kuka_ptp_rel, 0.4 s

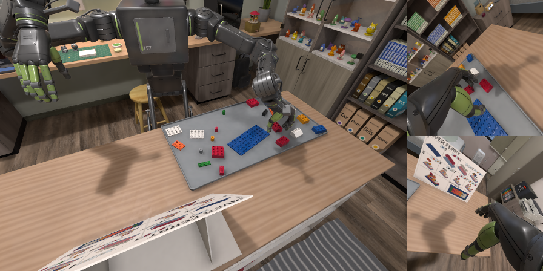R joints 89 57 -56 111 -108 98 -133, 485 -261 1116, 0 0 -100, 100 0 0, 96, tips 15 -12 123, 21 106 124, 4 106 125, -13 107 122, -28 104 102. L joints 71 48 -69 76 44 -112 116, 532 436 898, -1 -1 -100, 13 -99 1, 58, tips 15 -10 124, 24 -83 125, 6 -83 125, -10 -40 66, -21 -39 60. Torso joints 390. Base. Camera 1009 51 1390, -69 13 -71, 17 99 1

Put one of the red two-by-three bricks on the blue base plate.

R: PTP_REL {A1 0.01, A2 0.06, A3 0.03, A4 0.11, A5 0.04, A6 0.02, A7 0.05}
L: PTP_REL {A1 -2.12, A2 -3.72, A3 1.38, A4 -15.56, A5 -1.35, A6 2.69, A7 4.99}
L: GRIP(58.4)
